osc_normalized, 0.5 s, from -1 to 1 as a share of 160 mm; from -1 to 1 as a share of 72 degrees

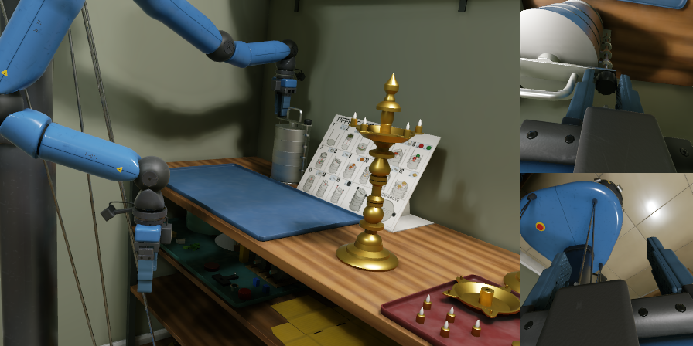R 190 -216 815, 0 0 -100, 0 -100 0, 94. L 578 619 1083, 0 0 -100, -45 90 0, 29. Base. Camera 281 -1242 1308, 12 96 -24, 99 -11 8

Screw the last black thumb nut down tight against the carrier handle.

[0.000, 0.000, 0.000, 0.000, 0.000, 0.000, -1.00, -0.003, -0.004, -0.002, 0.001, 0.000, -0.013, 0.59, 0.000, 0.000, 0.000]
